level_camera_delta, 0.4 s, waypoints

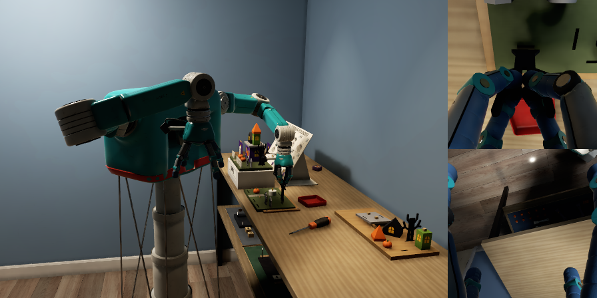R -63 294 1010, 0 100 1, 78 -1 63, 126, tips 0 -73 123, 72 0 123, 0 72 123, -72 0 123. L 258 544 1664, 0 100 -3, -81 2 59, 4, tips 0 9 123, 9 0 123, 0 -8 123, -8 0 122. Base. Camera 658, 0 23 97, 100 0 0

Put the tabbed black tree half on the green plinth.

R500500500 L500510500500500500496t500492496i485498491m501516491r513498492 B500500500
